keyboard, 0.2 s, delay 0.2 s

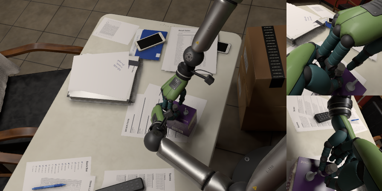R -25 1107 674, -2 100 -4, -79 -4 -61, 32, tips 15 23 124, 24 71 126, 6 70 125, -10 40 66, -22 39 60. L -30 1132 672, 64 62 46, 59 -1 -81, 14, tips 17 -30 124, 24 -59 125, 6 -60 125, -10 -40 62, -21 -40 55. Camera 1998, -11 83 55, 99 14 0

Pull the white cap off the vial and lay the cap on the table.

L> x14 little -1 0 -1
